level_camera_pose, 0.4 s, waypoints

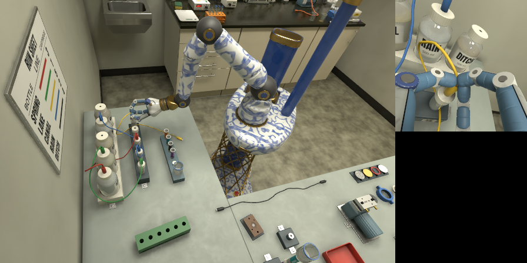R -217 763 761, -93 35 -10, -11 -2 99, 2, tips 0 -15 134, 7 -3 134, -1 5 132. Base. Camera 1706, 10 74 66, 99 -13 0
R446691440407535490489498599002t500500500i500500500m500500500 B500500500

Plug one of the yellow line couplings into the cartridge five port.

R446690441407535491489498599000t500504497i493501496m500496498
